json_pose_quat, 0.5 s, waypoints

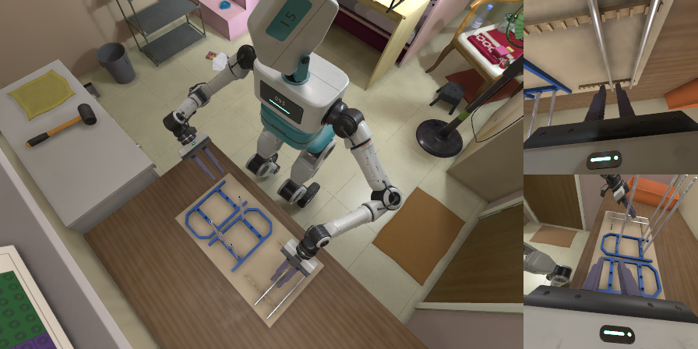R 464 -51 173, 3 81 -59, 100 -4 0, 34. L 598 395 65, 73 -5 -69, 7 100 0, 23. Base. Camera 697 390 1162, -32 -28 -91, -67 75 1
{"right": {"position": [0.464, -0.051, 0.173], "rotation": [0.312, -0.642, -0.619, -0.326], "gripper": 0.034}, "left": {"position": [0.598, 0.395, 0.065], "rotation": [0.397, 0.030, 0.917, -0.014], "gripper": 0.023}, "base": [0.000, 0.000, 0.000]}

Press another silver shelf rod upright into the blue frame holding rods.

{"left": {"position": [0.598, 0.395, 0.042]}}
